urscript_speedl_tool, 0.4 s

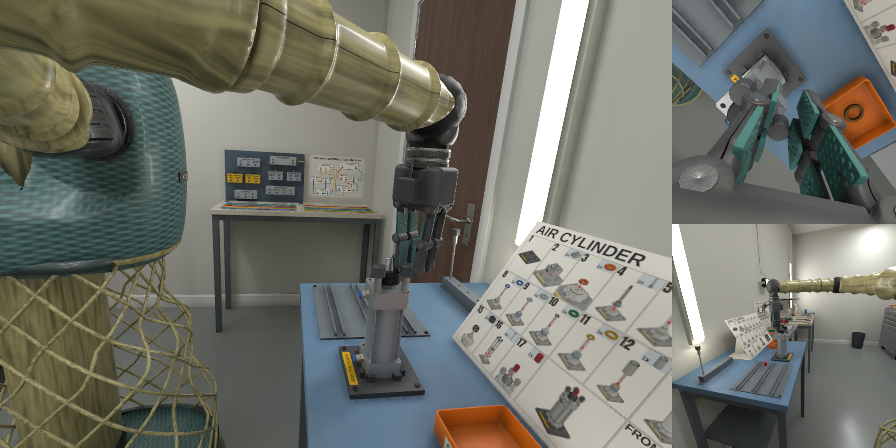R 137 158 469, 0 100 0, 66 0 -75, 20. Base. Camera 376, 1 22 97, 100 -6 0

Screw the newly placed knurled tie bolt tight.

speedl(in_tool([-0.010, 0.023, 0.000, 0.00, 0.00, 1.51]), a=5)
rq_move(228)
set_base([0.000, 0.000, 0.000])
